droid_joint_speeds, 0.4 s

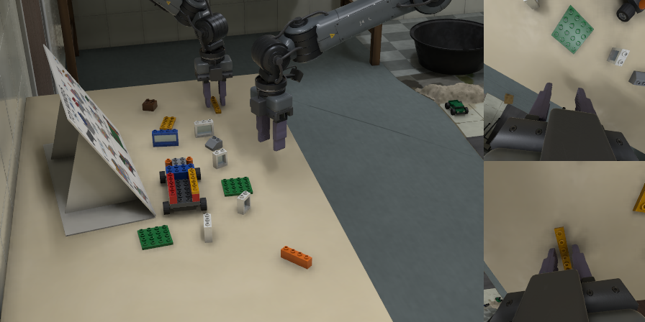R joints 3 42 -118 99 29 -56 41, -84 -190 16, 0 0 -100, 71 -71 0, 30. L joints -29 26 -42 114 12 -75 16, 143 128 87, 0 0 -100, -35 -94 0, 45. Torso joints 698. Base. Camera 1465 940 925, -72 -49 -50, -55 84 -3

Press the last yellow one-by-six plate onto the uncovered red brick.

[-0.01, -0.02, 0.02, -0.02, -0.02, -0.03, 0.01, 1.00, 0.00, 0.00, 0.00, 0.00, 0.00, 0.00, 0.00, 0.52, 0.000, 0.000, 0.000, 0.000]
